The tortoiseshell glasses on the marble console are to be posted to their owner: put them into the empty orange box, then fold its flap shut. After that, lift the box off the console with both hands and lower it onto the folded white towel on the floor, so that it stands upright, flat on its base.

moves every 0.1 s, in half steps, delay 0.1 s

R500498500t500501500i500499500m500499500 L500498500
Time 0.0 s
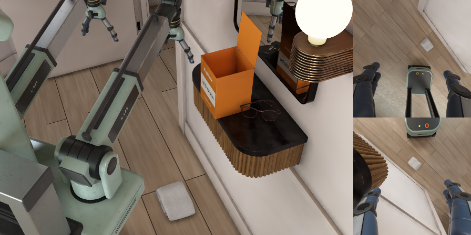C545 R490765604500600500409500540126t500425646i512574647m488574647e480711582 L413761639500600500591500460126t500575645i512426647m488426647e403707617

R496482489501504503500t500512500i500488500m500488500
R494456475504510506500
R489426457506518511500t500511499i500490499m500490499
R486404445508524515500t500507499i500490499m500490499 L499498497
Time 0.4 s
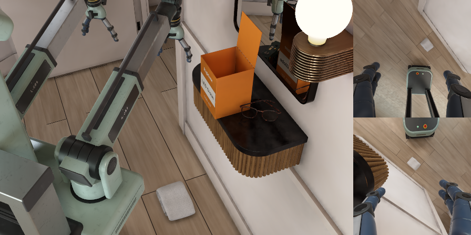C545 R490762602498600501410498543109t500436646i512562647m488562647e481709580 L413761639500600500591500460126t500575645i512426647m488426647e403707617

R484390435514528518500t500506500i500489500m500489500
R485384429516530517500t500506500i500488500m500488500
R485382424524532516500t500506500i500488500m500488500
R486382421529536514500t500507500i500488500m500488500
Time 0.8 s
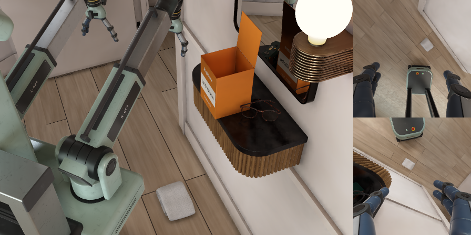C545 R487744592490599510418486556089t500444646i512550647m488550647e482696568 L413761638500600500591500460126t500575645i512426647m488426647e403707617

R492384414536538508500t500508500i500488500m500488500
R496388410542542504500t500509500i500488500m500488500
R510396403547546498500t500509500i500488500m500488500
R526408397552548493500t500509500i500488500m500488500
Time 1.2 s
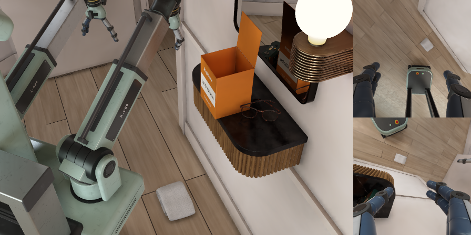C545 R486725579491594533433470568066t500453646i512536647m488536647e481683545 L413761638500600500591500460126t500575645i512426647m488426647e403707617

R542424392548546487500t500509500i500488500m500488500
R555440389541542484500t500511500i500495500m500495500
R567456390534538480500t500512500i500495500m500495500
R577468393527536480500t500512500i500496500m500496500
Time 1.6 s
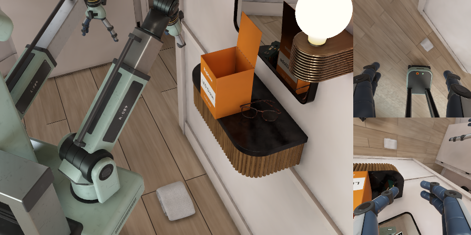C545 R494713562508582557449455573043t500465646i512525647m488525647e476679517 L413761638500600500591500460126t500575645i512426647m488426647e403707617

R588478398523536480500t500506500i500499500m500499500
R596486404519538478500t500506498i500493498m500493498
R603490412517540477500t500505500i500499500m500499500
R608494416516540476500t500507498i500495499m500495499
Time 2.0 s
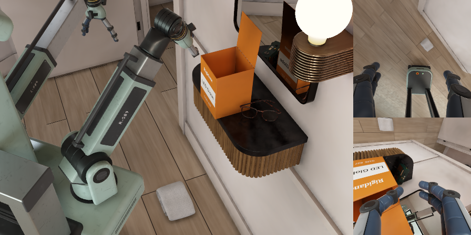C545 R509709545529572563459450576028t500475645i512520646m488520646e476683498 L413761638500600500591500460126t500575645i512426647m488426647e403707617

R611494420514542476500t500512497i500492498m500492498
R613498420511542476500t500502500i500499500m500499500
R611500420510542478500t500497502i500504501m500504501
R612504418508542479500
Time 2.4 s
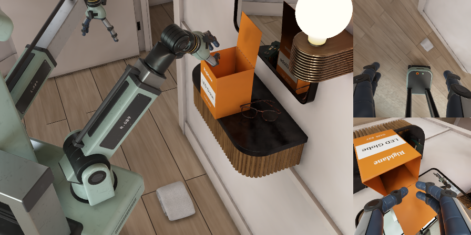C545 R527708532552562559470448580017t500482644i512516645m488516645e479687488 L413761638500600500591500460126t500575645i512426647m488426647e403707617

R610510417506542483500
R609518419504542486500
R606532424503542495500
R604550434500540504500
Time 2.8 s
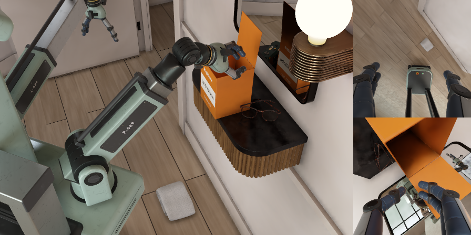C545 R546710519569554548485447583026t500478646i512521646m488521646e485692483 L413761638500600500591500460126t500575645i512426647m488426647e403707616

R599570449496536518500
R593588466492532532500
R577596487487524547500
R558596508480516561500
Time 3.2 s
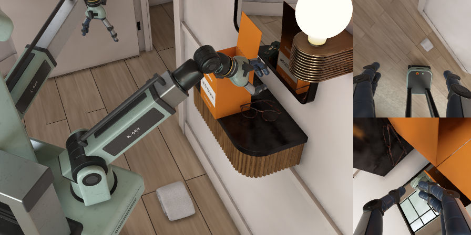C545 R562722510571563532507448585026t500478646i512521646m488521646e497697483 L413761638500600500591500460126t500575645i512426647m488426647e403707616

R535580519475506572500
R515560525471498575500
R501538522472492573500
R491526518475488568500
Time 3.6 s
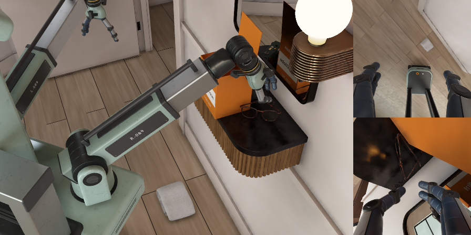C545 R567736512542589520527467591026t500478646i512521646m488521646e518694492 L413761638500600500591500460126t500575645i512426647m488426647e403707616

R490516513480486561500
R490514506483488554500
R493510501488490539500
hold
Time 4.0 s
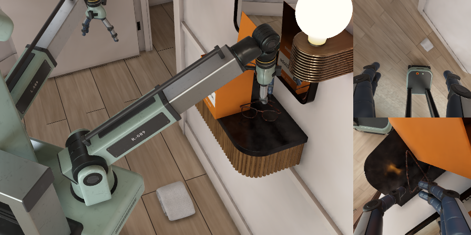C545 R565740514509599510528488595026t500478646i512521646m488521646e537690500 L413761638500600500591500460126t500575645i512426647m488426647e403707616

R498500499498498510500
hold
hold
hold
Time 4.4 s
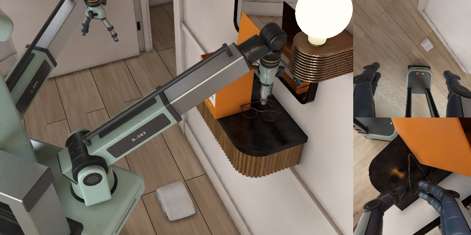C545 R565740514502600508527491596026t500478646i512521646m488521646e542690501 L413761638500600500591500460126t500575645i512426647m488426647e403707616

R505518498496500500500
R514538493491498500500
R519554491487498500500
R522558491487498500500
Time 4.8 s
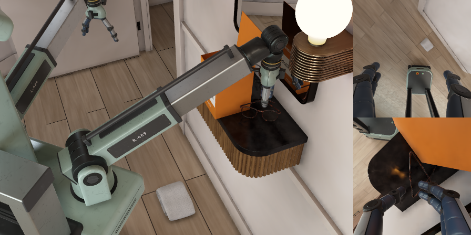C545 R566744513502600506527494596026t500478646i512521646m488521646e543692502 L413761638500600500591500460126t500575645i512426647m488426647e403707616

R517558492489500499500
R511552496494500499500
R505546498
R501536498
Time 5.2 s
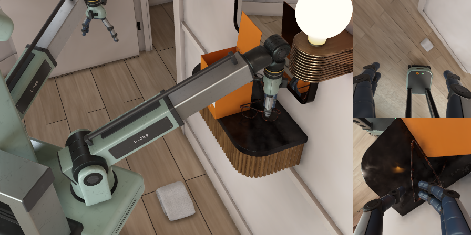C545 R569753512502600500526499597026t500478646i512521646m488521646e546700504 L413761638500600500591500460126t500575645i512426647m488426647e403707616

R498522499
R498510499
hold
Rt500506500i500496500m500496500
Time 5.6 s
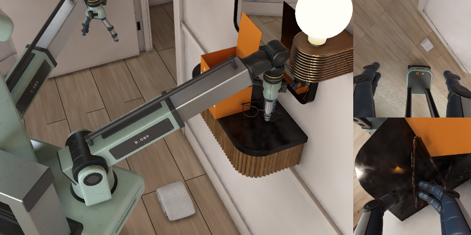C545 R569757512502600500526500597026t500478646i512521646m488521646e546704504 L413761638500600500591500460126t500575645i512426647m488426647e403707616

hold
Rt500506500i500496500m500496500
Rt500506500i500495500m500496500
Rt500506500m500496500
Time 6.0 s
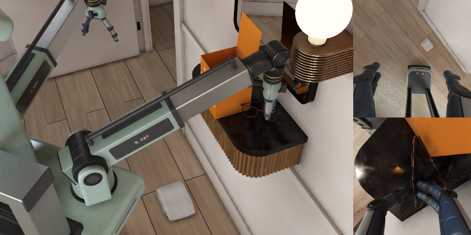C545 R569757512502600500526500597016t500484646i512517646m488517646e546704504 L413761638500600500591500460126t500575645i512426647m488426647e403707616

Rt500506500i500495500m500496500
Rt500506500i500495500m500496500
Rt500506500i500495500m500495500
Ri500495500m500495500
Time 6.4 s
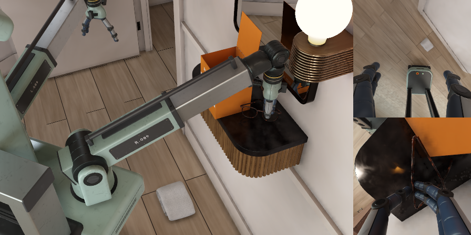C545 R569757512502600500526500597004t500491646i512512647m488513646e546704504 L413761638500600500591500460126t500575645i512426647m488426647e403707616

Rt500501500i500495500m500498500
Rt500505497i500497498m500497498
Rt500510495i500494497m500494497
Rt500515493i500492496m500491496
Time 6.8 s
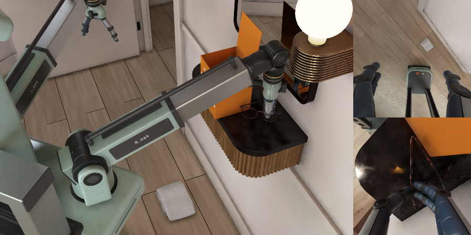C545 R569757512502600500526500597000t500493646i512510647m488511646e546704504 L413761638500600500591500460126t500575645i512426647m488426647e403707616

Rt500513493i500491496
hold
Rt500512494i500490496m500490496
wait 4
R499496502
hold
hold
R498482499
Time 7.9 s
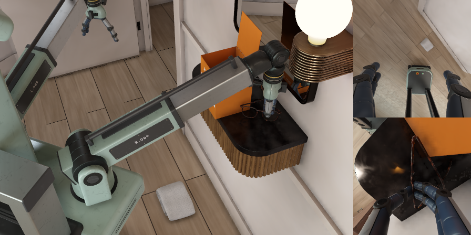C545 R569757512502600500526500597000t500494645i512510646m488511646e546704504 L413761638500600500591500460126t500575645i512426647m488426647e403707616

R499466497498500499500
R499450488492498494500
R499440479485496489500
R497430468475494482500
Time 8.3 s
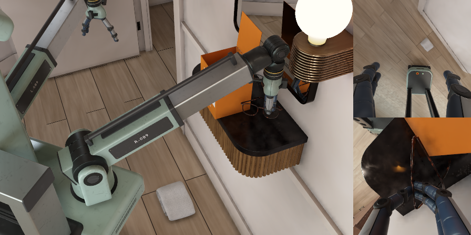C545 R569752511503600498526501597000t500494645i512510646m488511646e545700504 L413761638500600500591500460126t500575645i512426647m488426647e403707616

R497418459469490477500
R492408456466486473500
R486398458464482472500
R475390468468476474500
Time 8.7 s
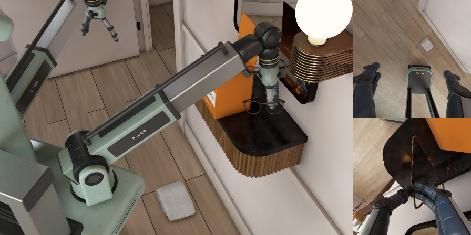C545 R569739504517597482521514597000t500494645i512510646m488511646e539691506 L413761638500600500591500460126t500575645i512426647m488426647e403707617

R468386478471470477500
R463384485480462482500
R462388491487458485500
R464398492496454489500
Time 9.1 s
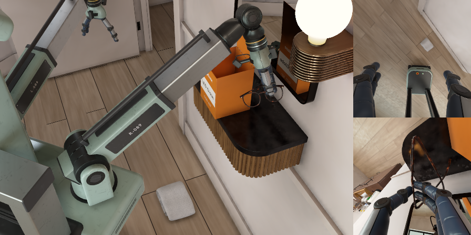C545 R565721500533591473506526596000t500494645i512510646m488511646e527680508 L413761638500600500591500460126t500575645i512426647m488426647e403707616

R465408495503454493500
R466422497511452496500
R467434504515454501500
R467448513519454502500
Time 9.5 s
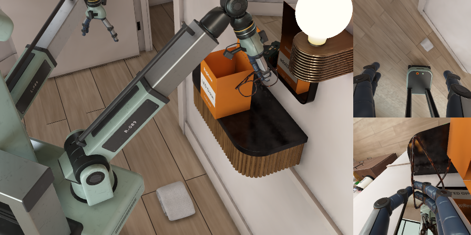C545 R559706500542589485482524595000t500494645i512510646m488511646e517668502 L413761638500600500591500460126t500575645i512426647m488426647e403707617

R465458528520454505500
R463468547521454508500
R459480565519454511500
R455492587515456509500
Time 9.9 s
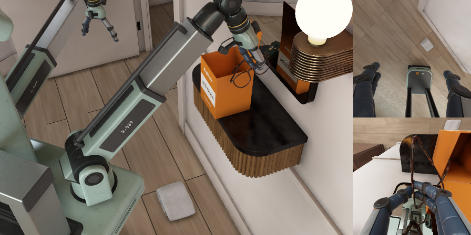C545 R554700505541591506457513589000t500494645i512510646m488511646e512661495 L413761638500600500591500460126t500575645i512426647m488426647e403707617

R453504604514458509500
R456512612510462507500
R462516608507466503500
R468516596504472502500
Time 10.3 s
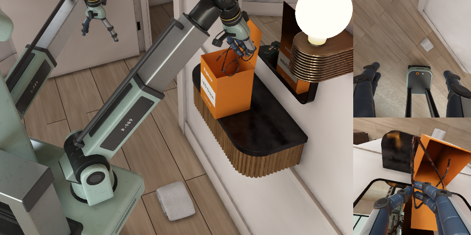C545 R546700522533592521437505578000t500494645i512510646m488511646e510661500 L413761638500600500591500460126t500575645i512426647m488426647e403707616

R476512579502478501500
R484508552502486501500
hold
R496500509
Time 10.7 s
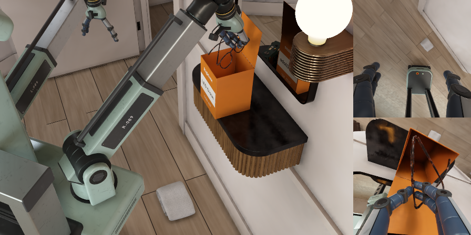C545 R543703534530592526428504570000t500494645i512510646m488511646e508663509 L413761638500600500591500460126t500575645i512426647m488426647e403707616

hold
hold
hold
R502506501505496494500
R503516499510494487500
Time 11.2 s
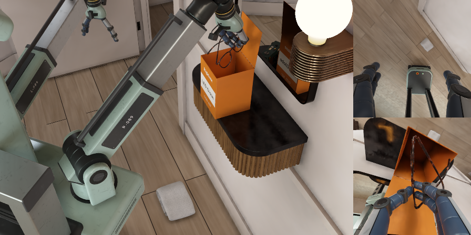C545 R542703535530592526428503569000t500494645i512510646m488511646e508663509 L413761638500600500591500460126t500575645i512426647m488426647e403707616

R501536498515492483500
R498552495516492481500
R496566489509498485500
R496570485498504490500
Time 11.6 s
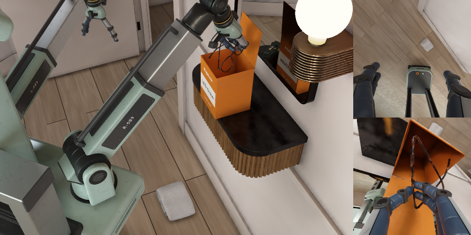C545 R543708535536587533426505567000t500494645i512510646m488511646e505670505 L413761638500600500591500460126t500575645i512426647m488426647e403707616

R496566494485506495500
R497558507475504501500
R500550518469502505500
R501546521469502510500t500511495i500489495
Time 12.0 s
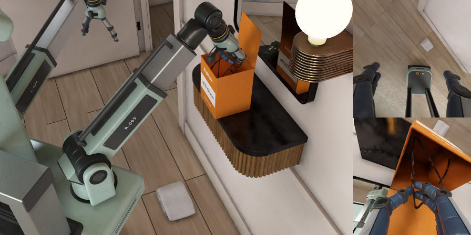C545 R542719534540587529427511568000t500494645i512510646m488511646e501680506 L413761638500600500591500460126t500575645i512426647m488426647e403707616

R503554517470502512500
R505564513474502517500
R505574509479500521500
R506578505482498525500
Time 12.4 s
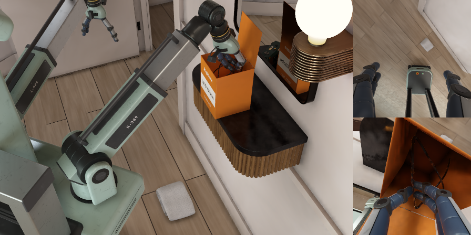C545 R543728536534593513427518566000t500494645i512509646m488511646e505685516 L413761638500600500591500460126t500575645i512426647m488426647e403707616

R507578503486498524500
R507576503490498522500
R507568503492498516500
R504560502494498513500
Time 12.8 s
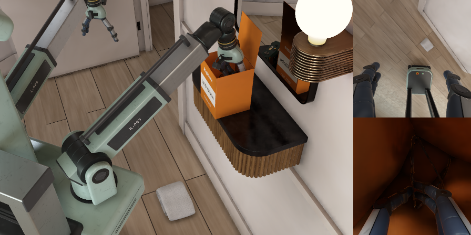C545 R544741537521598505424514564000t500494645i512509646m488510646e513693521 L413761638500600500591500460126t500575645i512426647m488426647e403707616

R502550501
R500542500t500508496i500492497m500493497
R498526499t500503499i500497499m500498499
Rt500499500i500501500m500501500
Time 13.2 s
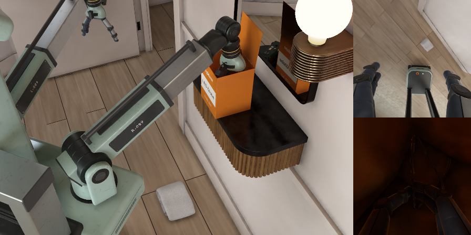C545 R544751537516599502423511563000t500494645i512509646m488511646e516700523 L413761638500600500591500460126t500575645i512426647m488426647e403707616

Rt500497500i500503500m500503500
Rt500495500i500505500m500505500
Rt500485500i500512500m500512500
Rt500487500i500508500m500509500
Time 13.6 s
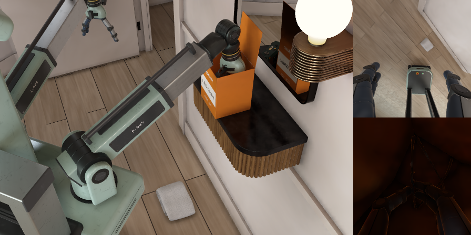C545 R544752537516599502423511563005t500491646i512512646m488513646e516702522 L413761638500600500591500460126t500575645i512426647m488426647e403707616

Rt500492500m500504500
hold
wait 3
R498484504501500503500
R497468507502498505500
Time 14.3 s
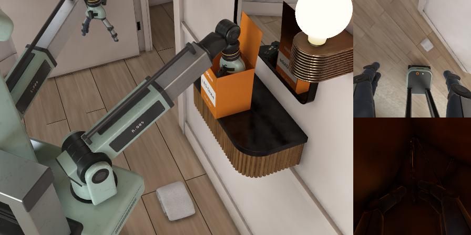C545 R544752537516599502423511563024t500479646i512520646m488520646e516701522 L413761638500600500591500460126t500575645i512426647m488426647e403707616

R493448510503496508500
R490434513505494509500
R489420515506494505500
R488410516509492504500t500494499i500506500m500506500
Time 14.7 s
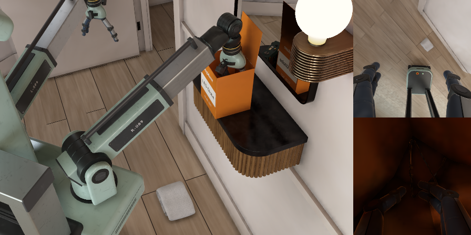C545 R543746539512599504422507562024t500479646i512520646m488520646e517695523 L413761638500600500591500460126t500575645i512426647m488426647e403707616

R489402519513490501500
R489396519516486499500t500495500
R487388518521482497500
R482380516527480495500
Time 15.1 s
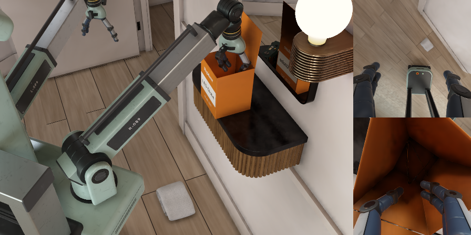C545 R542731542511599511418503558035t500474645i512525647m488525646e517683523 L413761638500600500591500460126t500575645i512426647m488426647e403707616

R480374510532476493500
R478374505535472492500
R479376501535470492500
R486380498536468490500
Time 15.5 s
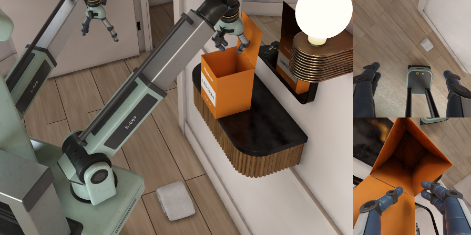C545 R539711544512595528412497547036t500473646i512526647m488526646e515668516 L413761638500600500591500460126t500575645i512426647m488426647e403707617

R496382498536468490500
R511388501534466489500
R530400507532466489500
R548420516530466488500
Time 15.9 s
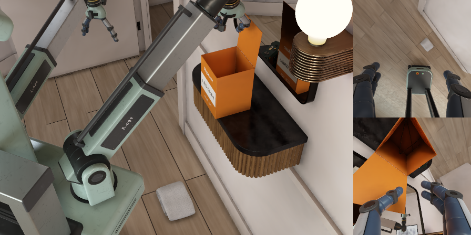C545 R538692545510587548404495529036t500473646i512526647m488526646e515655507 L413761638500600500591500460126t500575645i512426647m488426647e403707617

R561462524527464490500
R565504531521464492500
R546538528515468496500
R528554520509474500500
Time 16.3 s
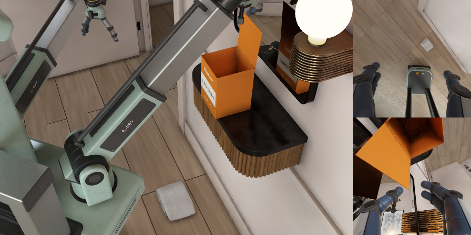C545 R546683548503579562400497508036t500473646i512526647m488526646e527651503 L413761638500600500591500460126t500575645i512426647m488426647e403707616

R507554512504480502500
R497546505501486503500
R494530504
R496514500499496502500
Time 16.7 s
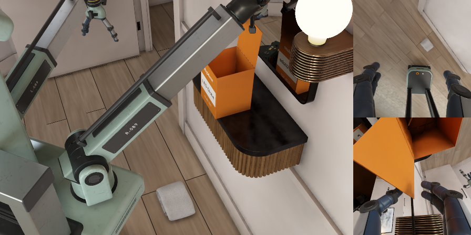C545 R549691551494576564400497495036t500473646i512526647m488526646e534660504 L413761638500600500591500460126t500575645i512426647m488426647e403707616

R497504501
hold
hold
R483496494497498501500 Lt500495500i500506500m500506500
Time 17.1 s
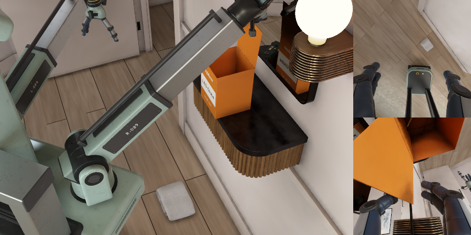C545 R549693551493576564400496493036t500473646i512526647m488526646e535661504 L413761638500600500591500460126t500575645i512426647m488426647e403707616

R464494487496498500500 Lt500488500i500512500m500512500
R440496481493500497500 Lt500488500i500512500m500512500
R425500476492504494500 Lt500490500i500511500m500511500
R413512473491512491500 Lt500493500i500511500m500511500
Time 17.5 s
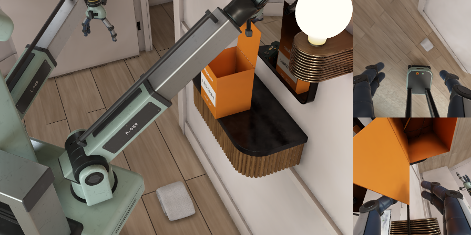C545 R544693550492578563400496493036t500473646i512526647m488526646e531661504 L413761638500600500591500460111t500565646i512437647m488437647e403707616

R412524472492520489500 Lt500495500i500511500m500511500
R413536473491526491500 Lt500495500i500511500m500511500
R416548476491530496500 Lt500494500i500511500m500511500
R425560480492536503500 Lt500492500i500511500m500511500
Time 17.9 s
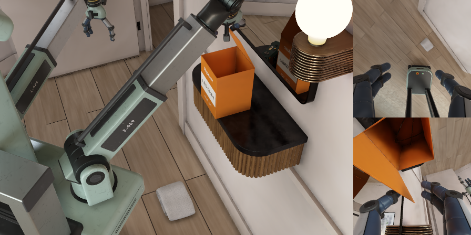C545 R531697545502581559400501502036t500473646i512526647m488526646e512664501 L413761638500600500591500460091t500557646i512449647m488449647e403707617

R433568486492540507500 Lt500491500i500511500m500511500
R449568491495542511500 Lt500491500i500512500m500512500
R461564497499542513500 Lt500491500i500512500m500512500
R475556501501538512500 Lt500491500i500511500m500511500
